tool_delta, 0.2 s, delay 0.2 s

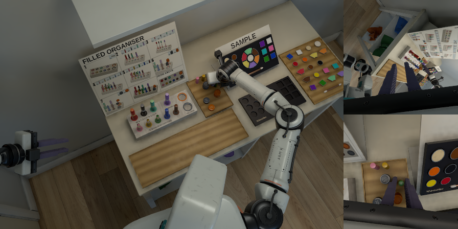R 194 1246 671, -5 95 30, 98 0 19, 22. L -384 1023 308, 52 76 39, 8 -50 86, 23. Base. Camera 1284, -1 92 38, 100 1 0

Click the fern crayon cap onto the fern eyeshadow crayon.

R500500499500500500478 L500500500 B500500500
